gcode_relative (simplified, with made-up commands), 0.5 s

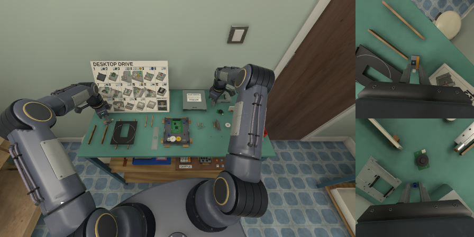R 586 -405 22, 0 0 -100, -58 82 0, 22. L 621 253 39, 0 1 -100, 94 34 0, 19. Base. Head -15 54. Camera 45 -19 724, 56 -15 -82, -26 -97 0

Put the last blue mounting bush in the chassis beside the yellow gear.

T1 G91 G1 X0.1 Y0.0 Z-4.6 A0.0 B0.0 C0.0 S0.1
